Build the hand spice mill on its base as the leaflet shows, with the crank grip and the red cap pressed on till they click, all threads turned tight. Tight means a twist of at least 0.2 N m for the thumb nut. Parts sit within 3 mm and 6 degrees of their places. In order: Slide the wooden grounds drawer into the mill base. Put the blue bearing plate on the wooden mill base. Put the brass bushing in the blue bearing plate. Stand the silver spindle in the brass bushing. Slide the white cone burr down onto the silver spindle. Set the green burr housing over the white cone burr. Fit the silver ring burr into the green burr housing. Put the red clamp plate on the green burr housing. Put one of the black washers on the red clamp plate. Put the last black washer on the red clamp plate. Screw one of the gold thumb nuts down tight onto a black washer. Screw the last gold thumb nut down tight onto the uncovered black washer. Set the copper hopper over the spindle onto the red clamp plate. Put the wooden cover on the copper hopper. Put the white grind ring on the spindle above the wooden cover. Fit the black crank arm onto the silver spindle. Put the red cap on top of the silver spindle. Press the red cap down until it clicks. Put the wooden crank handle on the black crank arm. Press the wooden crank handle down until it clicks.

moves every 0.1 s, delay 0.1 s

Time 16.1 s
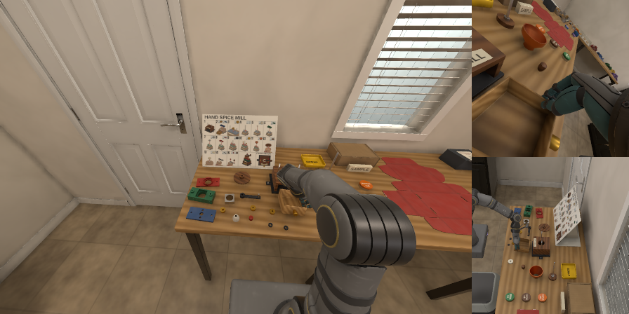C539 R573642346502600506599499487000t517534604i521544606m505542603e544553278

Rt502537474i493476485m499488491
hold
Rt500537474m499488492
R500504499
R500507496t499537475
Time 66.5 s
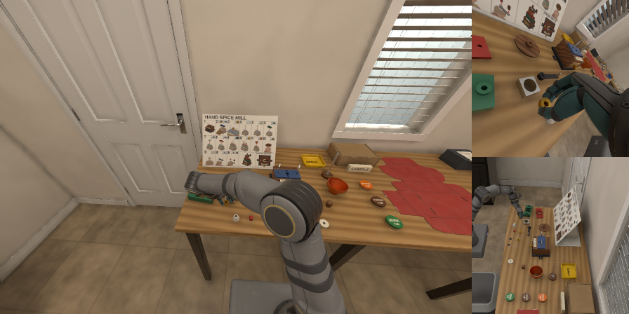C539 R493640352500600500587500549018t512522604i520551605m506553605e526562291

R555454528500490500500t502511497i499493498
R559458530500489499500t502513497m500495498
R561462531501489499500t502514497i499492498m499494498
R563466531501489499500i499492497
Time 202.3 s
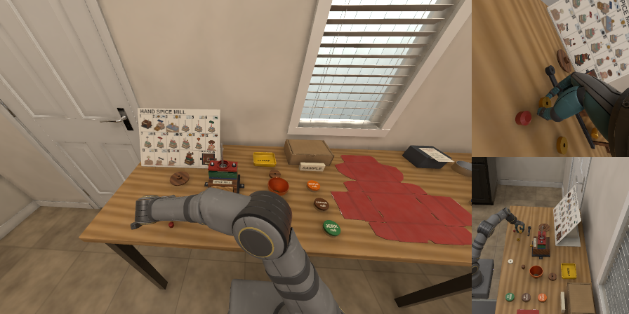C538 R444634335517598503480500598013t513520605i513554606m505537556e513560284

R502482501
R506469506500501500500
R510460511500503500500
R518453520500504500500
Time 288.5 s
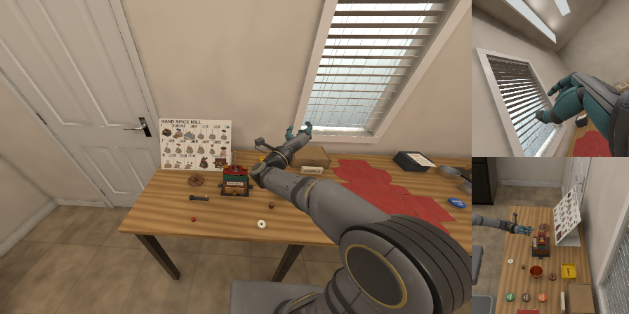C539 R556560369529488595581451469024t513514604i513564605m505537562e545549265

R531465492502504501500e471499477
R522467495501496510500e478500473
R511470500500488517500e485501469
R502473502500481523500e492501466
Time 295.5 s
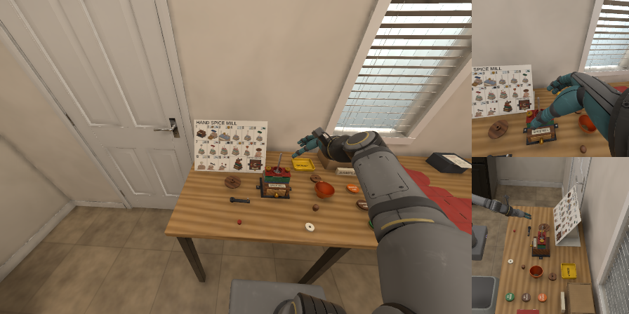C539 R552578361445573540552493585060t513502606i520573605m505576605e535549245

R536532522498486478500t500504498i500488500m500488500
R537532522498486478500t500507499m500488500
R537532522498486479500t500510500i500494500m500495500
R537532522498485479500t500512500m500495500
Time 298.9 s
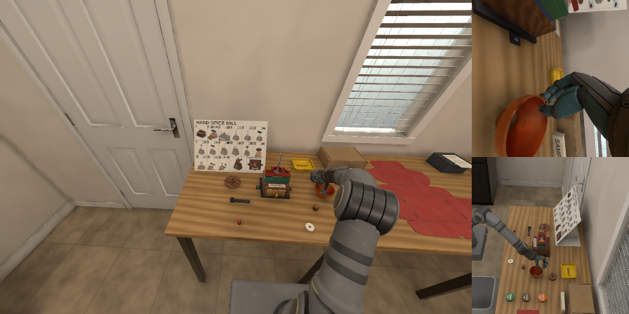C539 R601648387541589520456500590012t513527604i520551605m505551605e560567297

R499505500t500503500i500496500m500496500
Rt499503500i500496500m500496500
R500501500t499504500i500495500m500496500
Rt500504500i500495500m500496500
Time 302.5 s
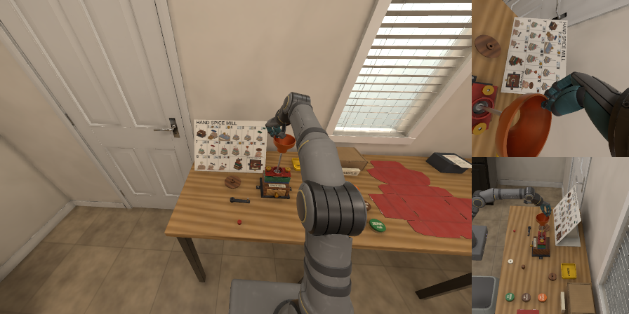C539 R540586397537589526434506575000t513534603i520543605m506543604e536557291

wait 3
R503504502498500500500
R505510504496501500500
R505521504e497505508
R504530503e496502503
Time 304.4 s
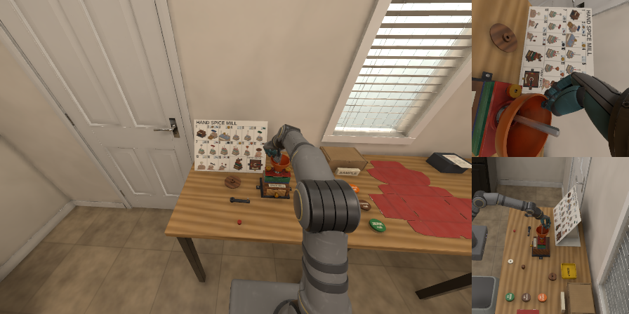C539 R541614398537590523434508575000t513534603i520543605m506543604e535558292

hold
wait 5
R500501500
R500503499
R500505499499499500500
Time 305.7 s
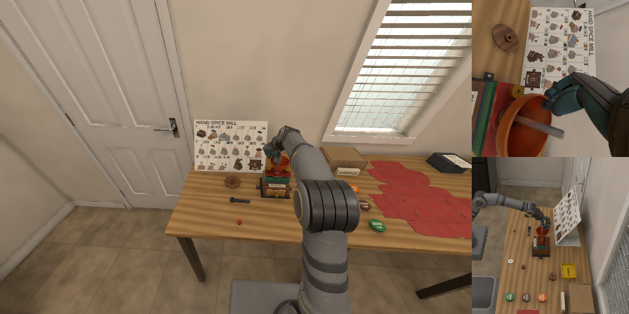C539 R540616398537590523434508574000t513534603i520544605m505543604e535558292

R500506500
R501505500
hold
hold
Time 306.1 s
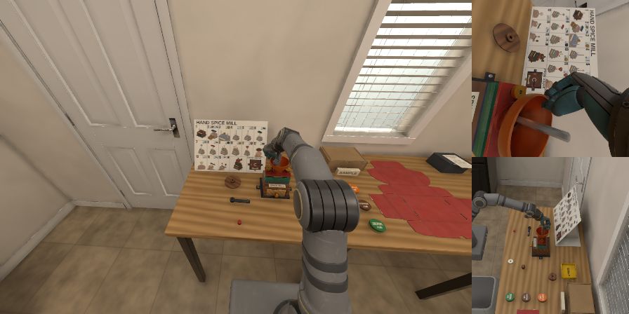C539 R540618398537590523434508574000t512535603i520544605m505543604e535559293

R501499499
hold
hold
hold
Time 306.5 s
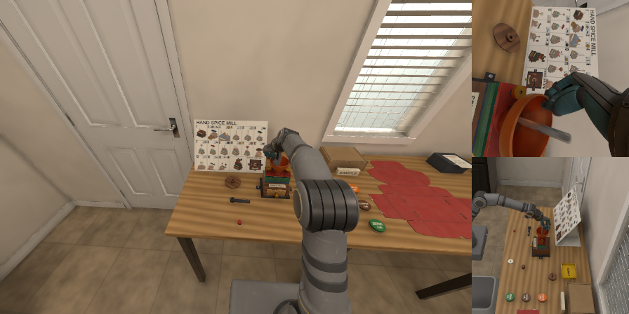C539 R540618398537590523434508574000t512535603i520544605m505544604e535559293

hold
hold
R502496499
R502493499
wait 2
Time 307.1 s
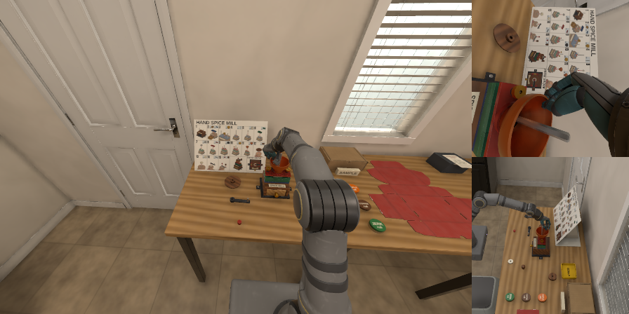C539 R540617398537590523434509574000t512535603i520544605m505543604e535558292

hold
hold
R501498500
hold
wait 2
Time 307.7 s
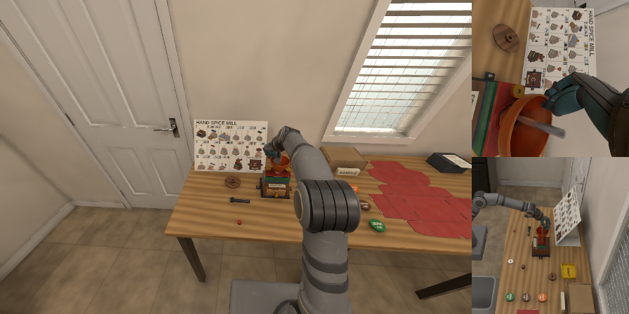C539 R540616398537590523434508574000t512535603i520544605m505543604e535558292

R500499500
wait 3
R500499500502501502500
R500499499505501503500
R500500499
R501501498
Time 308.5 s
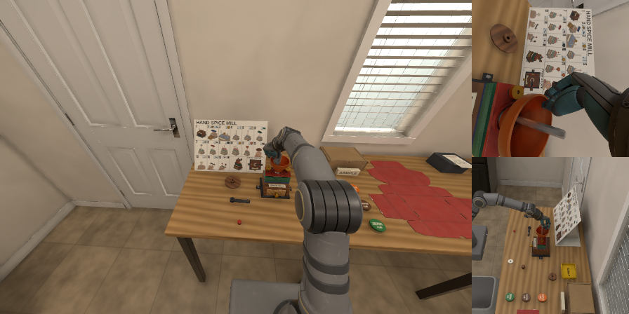C539 R540616398536590525434505575000t512535603i520544605m505544604e535558292

R501503499
R501504500
R501505500
R500506500
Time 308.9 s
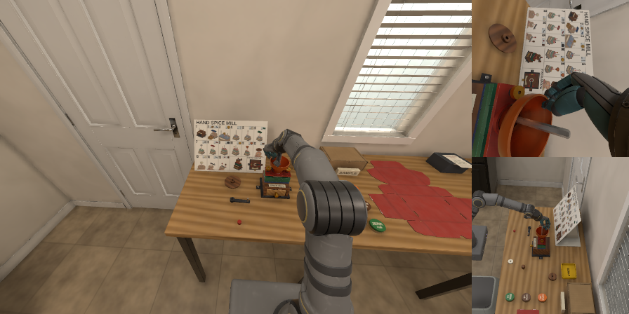C539 R540617398535590527434503575000t512535603i520544605m505544604e536557291

hold
hold
hold
R501500500
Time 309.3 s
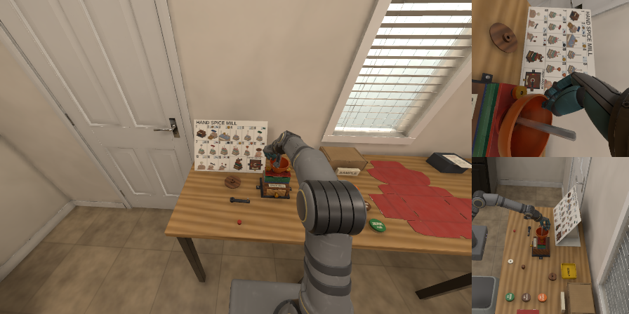C539 R540619398535590527434503575000t512535603i520544605m505544604e536557291

hold
hold
Rt503530483i495483492m499486492
R501500500501500500500t501512495i498493497m500494497
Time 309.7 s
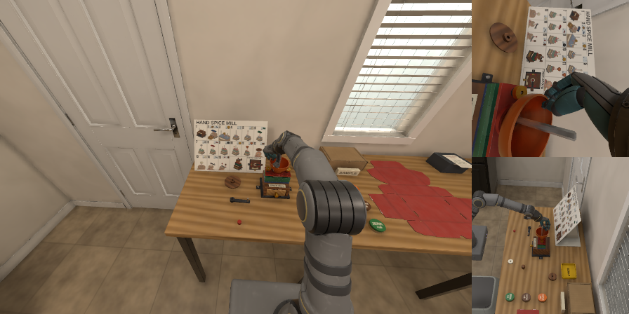C539 R540619398535590527434503575000t512535603i520544605m505544604e536558291

Rt500499500i500501500m500501500
hold
Rt500499500i500502500m500502500
Rt500499500i500502500m500502500
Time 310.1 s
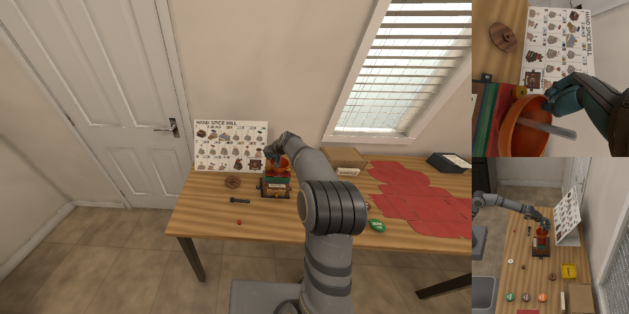C539 R540619398535590528434503575001t513532604i520546605m505545605e536557291

Rt500496500i500505500m500505500
R500500500t500493500i500507500m500507500
hold
hold
R500498500t500499501m500502501
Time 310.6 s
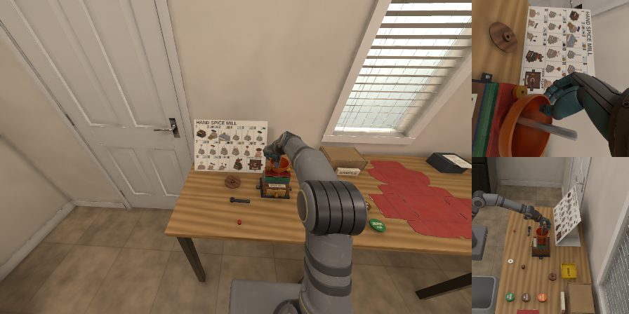C539 R540619398535590528434503575013t512526604i520552605m505552605e536557291

R498493498499501501500
R494485497499502502500
R488476496498504503500
R483470496497507505500
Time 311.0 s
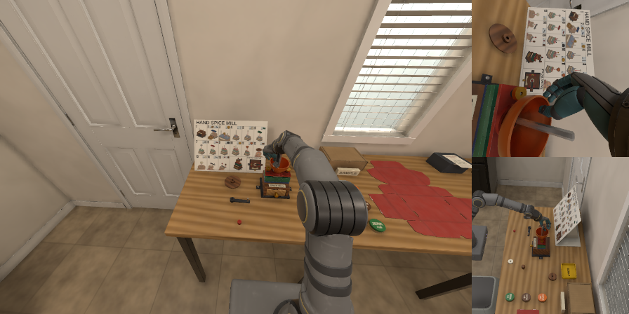C539 R539617397535590527435503576016t512525605i520553605m505554605e536557290

R482470496496508506500
R484474497496508505500
R489482498497505504500
hold
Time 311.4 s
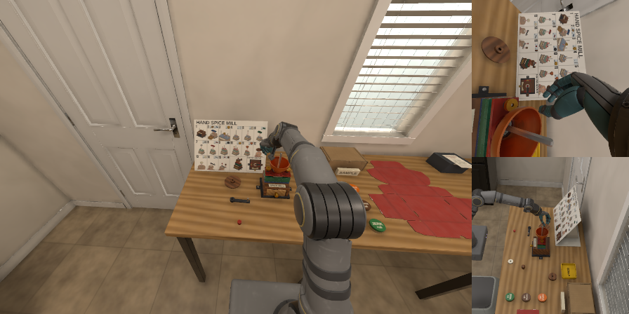C539 R534609396532592522440502580016t512525605i520553605m505554605e534556289

hold
hold
hold
hold
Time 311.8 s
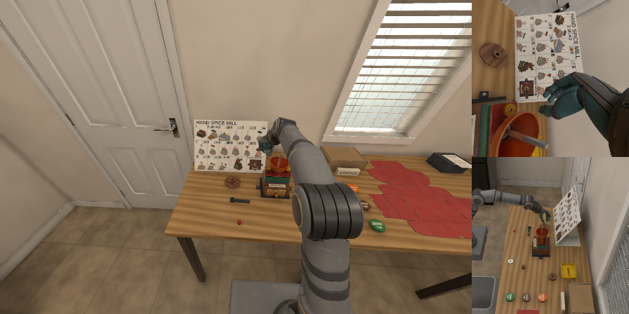C539 R533607396530593519442502581016t512525605i520553605m505554605e533556289

hold
R491509502499503502500t500495500i500505500m500504500
R480520503497507505500t500490500i500510500m500510500
R465533506496511508500t500485500i500515500m500515500
R454542507495513510500t500486500i500514500m500514500
R447547508494515511500
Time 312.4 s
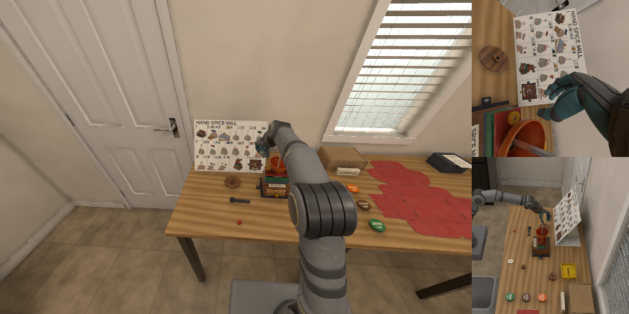C539 R528611396528595516446502584034t512516605i520562605m505563606e531557290

R444550508494515512500
R444553508495516513500
R447555507496516513500
R452558506497516513500
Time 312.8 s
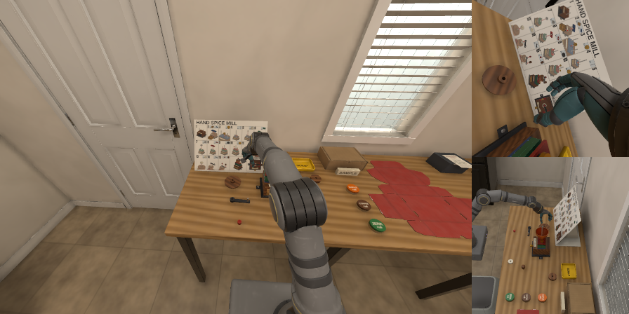C539 R511626398518598506460502592052t512507605i520571605m505572605e524563296

R459559505497515513500
R471555503498513512500
R483547502498511510500
R492532501
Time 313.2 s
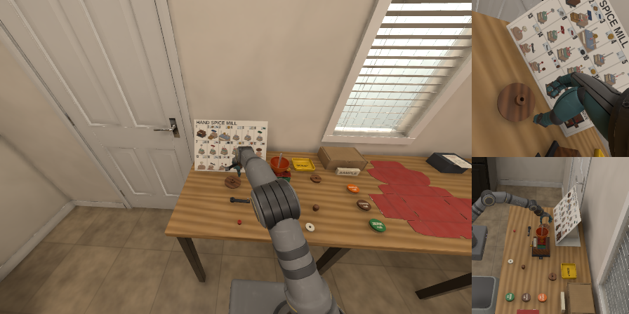C539 R498643400506600501475501597052t512507605i520571605m505572605e516571302

hold
hold
hold
hold
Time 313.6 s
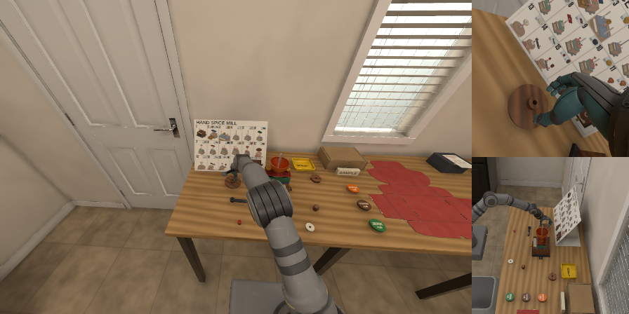C539 R495651400500600500481500598052t512507605i520571605m505572605e515574304

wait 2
R497504499t500504500i500494500m500495500
R494509498
R493513497t500504500i500495500m500495500
R494515497t500504500i500495500m500495500
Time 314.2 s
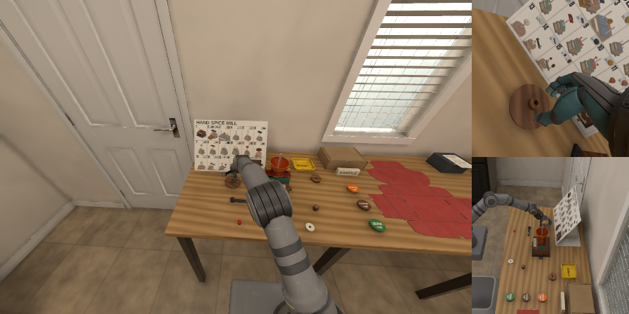C539 R494652400500600500481500598046t512510605i520567605m505568606e514574304

R496513498t500504500i500495500m500495500
R497511499t500504500i500495500m500494500
R499507500t500504500i500495500m500494500
R500505500t500505500i500495500m500494500
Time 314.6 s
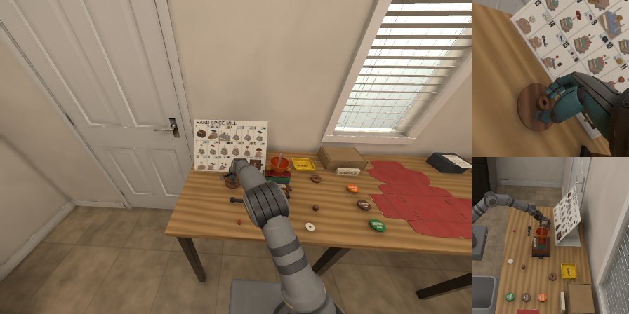C539 R493657399500600500481500598035t513514605i520561605m505562606e513576305

Rt500505500i500495500m500494500
Rt500505500i500495500m500494500
Rt500506500i500495500m500494500
Rt500506499i500495500m500500499
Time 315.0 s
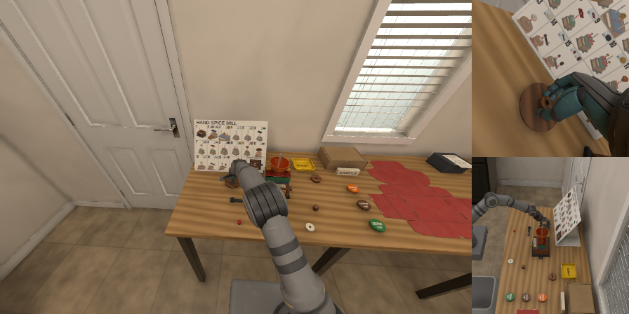C539 R492658400500600500481500598024t513519605i520555605m505555606e513576305

Rt500501499i500495500
Rt500505499i499499500m500496499
Rt501512497i499496498m500493498
Rt501515497i499495498m500492498
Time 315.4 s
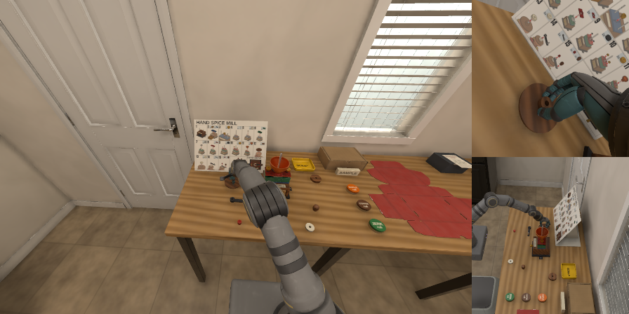C539 R492658400500600500481500598021t512520605i521552606m505554605e513576305

Ri499495498
hold
R501498500i499494498
R501492500t501514496
R502482500m499492497
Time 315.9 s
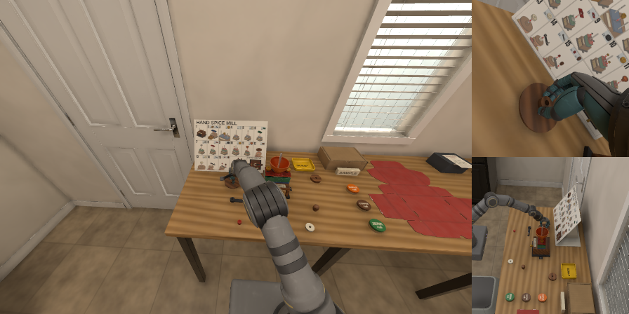C539 R492658399500600500481500598019t513522605i520553605m506553605e513576305

R506468499
R512456497
R520445496t501515496e511475483
R528439495i498493498e515473481
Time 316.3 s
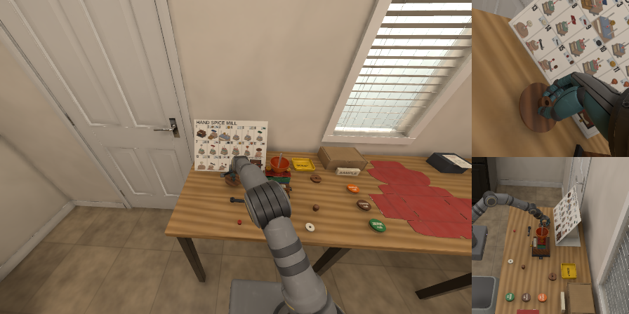C539 R494651399500600500481500598018t513522605i521553605m505553606e514573303

R534437494t502517495m500491496e518473480
R538437493i498492498e521475480
R542438492e522478481
R544439492t501517495i499492497
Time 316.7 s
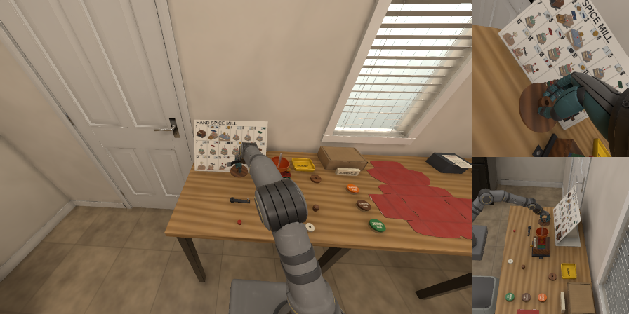C539 R502633398500600500481500598018t513522605i520553605m505553605e519565297

R546440491
R548442491
R550444491
R551445491
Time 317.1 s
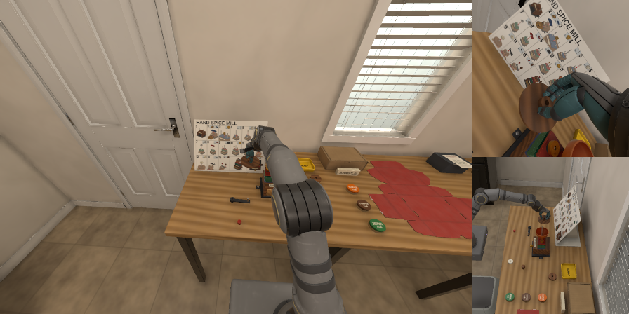C539 R515614395500600500481500598018t513522605i520552605m505553605e526559292

R553448491
R555451490
R557461489
R556473489
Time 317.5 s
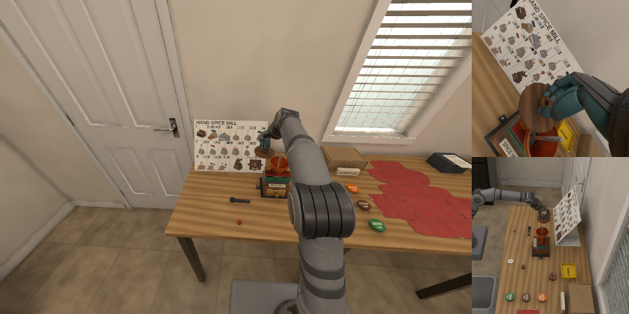C539 R531599392500600500481500598018t513522605i520552605m505553605e532557289

R545493492
R531509494
R516514497
hold
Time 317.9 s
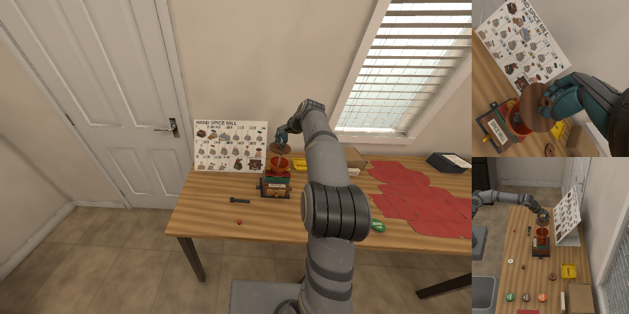C539 R545593390500600500481500598018t513522605i520552605m505553605e536556289

hold
hold
hold
hold
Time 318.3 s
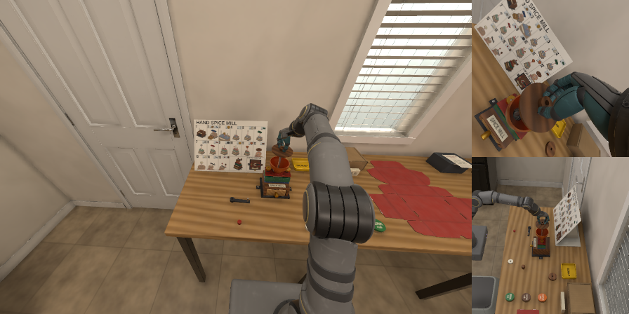C539 R547596389500600500481500598018t513522605i520552605m505553605e537556288

hold
R501501501500499499500
R501503501500499498500
R501504502
R500505501500499498500
R500505501
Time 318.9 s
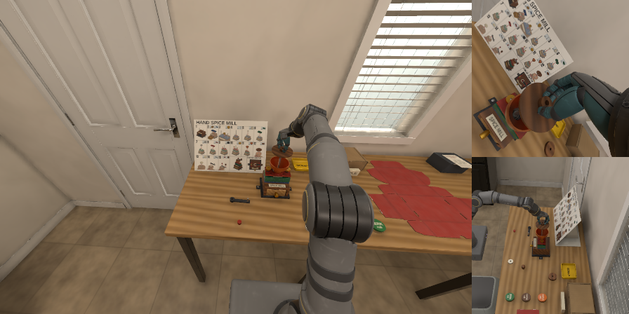C539 R547597389502600500480500598018t513522605i520552605m505553605e537556288

R500506500
R500506500t500517495m500490496
R501507500
R501507500
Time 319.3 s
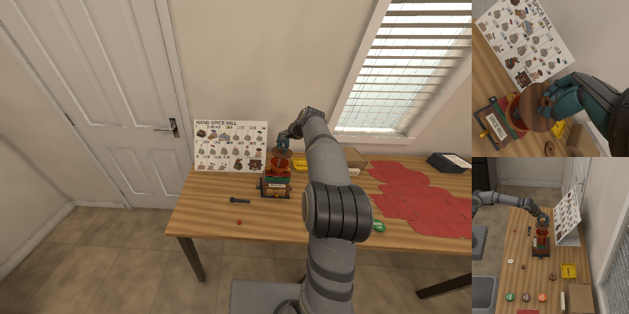C539 R547599389503600500479501598018t513522605i520552605m505553605e537556288

R501507501
R501507501
R501507501
R502507501
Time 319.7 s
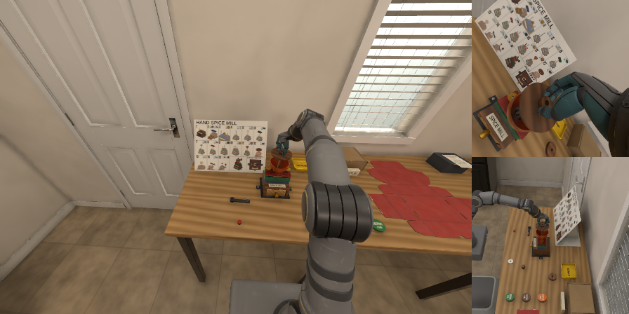C539 R547601390503600500479501598018t512522605i520552605m506553605e537556288

R502507500
R501508500
R501508500
R501507500
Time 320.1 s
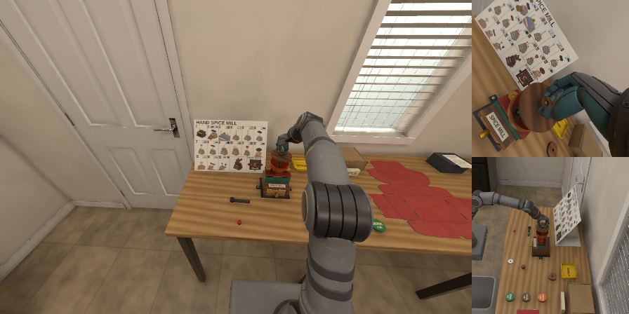C539 R547604390503600500479501598018t512522605i520552605m506553605e537556289

R501507500
R501507500
R500507500
R500507500
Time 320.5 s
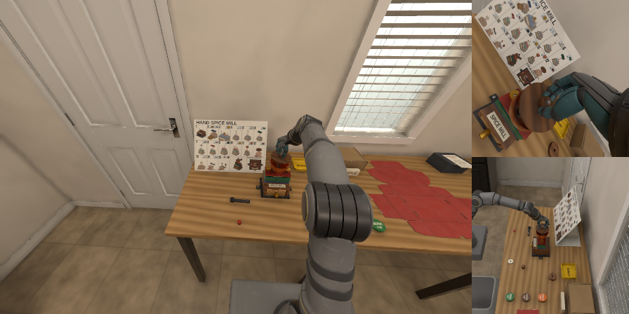C539 R547606390503600500479501598018t512522605i520552605m506553605e537556289

R500507500
R501508500
R501508500
R501508500
